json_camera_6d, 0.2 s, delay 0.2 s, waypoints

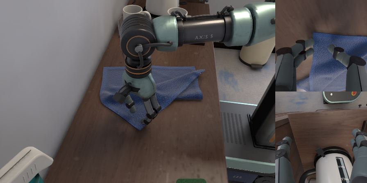R 302 -456 1044, 0 71 71, -17 70 -69, 126, tips 0 -75 146, 12 74 147, -12 74 147. L 5 58 622, 2 72 70, -77 -44 47, 29, tips 0 24 146, 12 -23 147, -12 -23 147. Camera 1323, 0 -71 -71
{"right": {"position": [0.302, -0.456, 1.044], "rotation": [0.985, 0.118, -0.124, -0.171, 0.698, -0.695], "gripper": 0.126, "thumb": [0.000, -0.075, 0.146], "index": [0.012, 0.074, 0.147], "middle": [-0.012, 0.074, 0.147]}, "left": {"position": [0.005, 0.058, 0.622], "rotation": [-0.643, 0.543, -0.540, -0.766, -0.438, 0.471], "gripper": 0.029, "thumb": [0.000, 0.024, 0.146], "index": [0.012, -0.023, 0.147], "middle": [-0.012, -0.023, 0.147]}}

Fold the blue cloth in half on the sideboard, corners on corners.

{"right": {"position": [0.302, -0.456, 1.044], "rotation": [0.985, 0.119, -0.123, -0.171, 0.698, -0.695], "gripper": 0.126, "thumb": [0.000, -0.075, 0.146], "index": [0.012, 0.074, 0.147], "middle": [-0.012, 0.074, 0.147]}, "left": {"position": [0.005, 0.065, 0.628], "rotation": [-0.644, 0.541, -0.541, -0.765, -0.439, 0.472], "gripper": 0.030, "thumb": [0.000, 0.025, 0.145], "index": [0.012, -0.023, 0.147], "middle": [-0.012, -0.023, 0.147]}}
